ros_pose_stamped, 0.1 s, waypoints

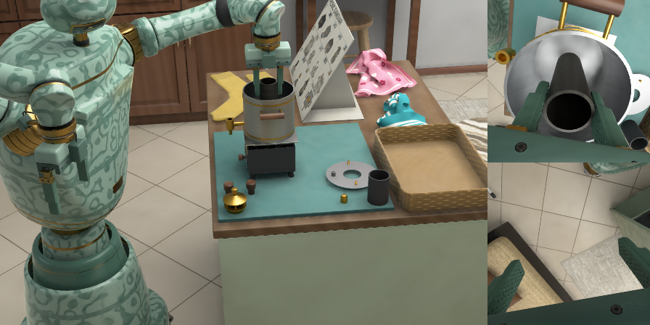R 269 -392 285, 0 0 -100, 0 100 0, 110. L 518 209 248, 0 0 -100, 94 33 0, 46. Base. Camera 935 -1415 1024, -25 82 -51, 96 27 -4
right_pose: {position: {x: 0.2688, y: -0.3917, z: 0.2854}, orientation: {x: -0.001, y: -1.000, z: 0.000, w: 0.001}}
right_gripper: {position: 0.1100}
left_pose: {position: {x: 0.5182, y: 0.2090, z: 0.2479}, orientation: {x: -0.580, y: -0.815, z: 0.000, w: 0.002}}
left_gripper: {position: 0.0459}
base: {forward: 0.0000, left: 0.0000, turn_left: 0.000}

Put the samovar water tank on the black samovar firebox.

right_pose: {position: {x: 0.2682, y: -0.3920, z: 0.2855}, orientation: {x: -0.001, y: -1.000, z: 0.000, w: 0.000}}
left_pose: {position: {x: 0.5176, y: 0.2078, z: 0.2426}, orientation: {x: -0.582, y: -0.813, z: 0.001, w: 0.003}}
left_gripper: {position: 0.0358}
base: {forward: 0.0000, left: 0.0001, turn_left: 0.000}
